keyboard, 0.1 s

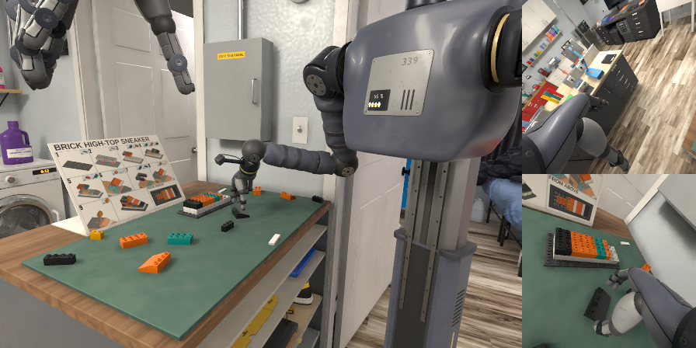R -70 315 992, 0 100 0, -35 1 94, 71, tips 15 4 124, 23 90 125, 6 90 125, -10 40 66, -22 39 60. L -126 -27 275, 0 100 0, 84 0 55, 96, tips 15 12 123, 21 -106 124, 4 -106 125, -13 -107 122, -28 -104 102. Base. Camera 371, 0 21 98, 100 -2 0

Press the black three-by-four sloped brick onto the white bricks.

-
